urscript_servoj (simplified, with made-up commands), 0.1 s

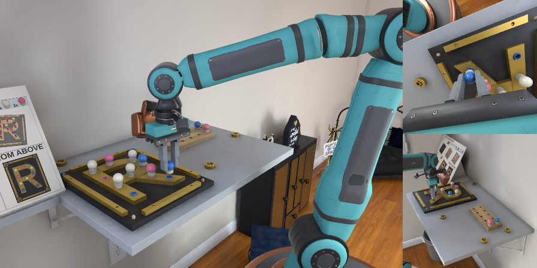R joints -31 -15 122 0 74 46, 424 220 69, 0 0 -100, 26 97 -1, 24. Camera -68 849 437, 50 -80 -33, -85 -53 1
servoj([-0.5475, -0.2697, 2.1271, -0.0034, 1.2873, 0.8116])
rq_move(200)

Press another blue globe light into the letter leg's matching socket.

servoj([-0.5484, -0.2671, 2.1419, -0.0035, 1.2693, 0.8127])
rq_move(255)
